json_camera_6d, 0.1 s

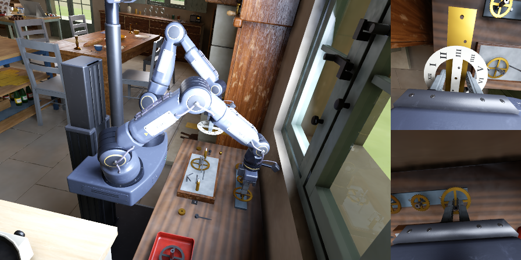R 201 245 978, -12 86 50, -17 48 -86, 12. L 79 -8 1235, -12 86 50, -18 48 -86, 48. Base. Camera 750, 12 -86 -50
{"right": {"position": [0.201, 0.245, 0.978], "rotation": [0.978, 0.187, -0.092, -0.172, 0.477, -0.862], "gripper": 0.012}, "left": {"position": [0.079, -0.008, 1.235], "rotation": [0.977, 0.193, -0.094, -0.177, 0.476, -0.861], "gripper": 0.048}, "base": [0.000, 0.000, 0.000]}

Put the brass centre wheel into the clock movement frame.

{"right": {"position": [0.196, 0.221, 0.971], "rotation": [0.978, 0.186, -0.092, -0.172, 0.478, -0.861], "gripper": 0.000}, "left": {"position": [0.080, -0.009, 1.234], "rotation": [0.977, 0.193, -0.094, -0.177, 0.476, -0.861], "gripper": 0.038}, "base": [0.000, 0.000, 0.000]}
